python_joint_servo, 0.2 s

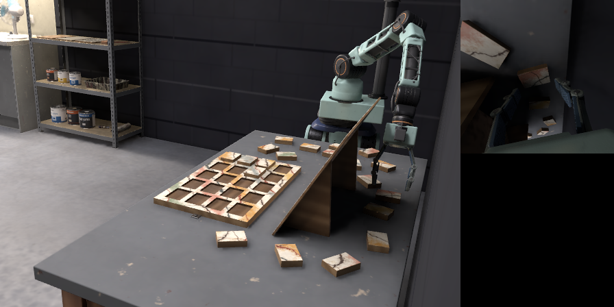R joints -44 54 -33 86 30 26 8, 671 199 59, 42 -5 -91, 9 100 -1, 87. Torso joints 368. Base. Camera 2089 94 599, -90 -27 -33, -30 95 4
arm.servo_j([-0.765, 0.938, -0.581, 1.506, 0.518, 0.451, 0.137])
arm.gripper.move(0.087)
torso.move(0.368)
base.move(0.000, 0.000, 0.000)

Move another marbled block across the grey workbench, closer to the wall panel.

arm.servo_j([-0.757, 0.936, -0.574, 1.513, 0.522, 0.437, 0.130])
